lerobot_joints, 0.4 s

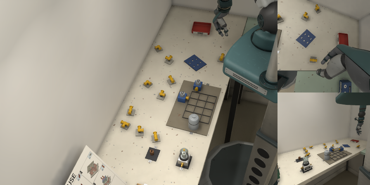R joints 34 63 100 18 -23, 411 -238 983, -59 12 -80, 78 -16 -60, 11, tips 15 28 124, 15 65 125, 6 44 74. Torso joints 939. Base. Camera -383 1043 2315, 50 -40 -77, -71 -70 -9
{"j1.pos": 34.2, "j2.pos": 62.7, "j3.pos": 99.7, "j4.pos": 17.6, "j5.pos": -23.0, "grip.pos": 11, "thumb_x.pos": 15.1, "thumb_y.pos": 28.5, "thumb_z.pos": 124.3, "index_x.pos": 15.4, "index_y.pos": 64.5, "index_z.pos": 125.4, "middle_x.pos": 6.2, "middle_y.pos": 43.7, "middle_z.pos": 74.1, "t1.pos": 938.6, "forward.pos": 0.0, "left.pos": 0.0, "turn_left.pos": 0.0}

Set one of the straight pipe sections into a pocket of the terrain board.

{"j1.pos": 34.2, "j2.pos": 62.4, "j3.pos": 99.8, "j4.pos": 17.8, "j5.pos": -22.9, "grip.pos": 11, "thumb_x.pos": 15.4, "thumb_y.pos": 28.8, "thumb_z.pos": 124.6, "index_x.pos": 15.2, "index_y.pos": 65.0, "index_z.pos": 125.5, "middle_x.pos": 6.2, "middle_y.pos": 44.3, "middle_z.pos": 73.4, "t1.pos": 895.8, "forward.pos": 0.0, "left.pos": 0.0, "turn_left.pos": 0.0}
